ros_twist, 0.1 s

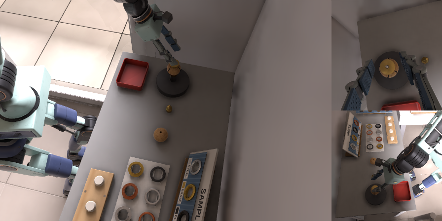R 592 121 205, 52 -13 -84, -23 -97 0, 55. Camera 512 -493 952, 5 46 -89, 100 -6 2

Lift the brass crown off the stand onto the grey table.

twist: {linear: {x: 0.000, y: 0.021, z: 0.003}, angular: {x: -0.02, y: -0.07, z: 0.05}}
gripper: {position: 0.055}
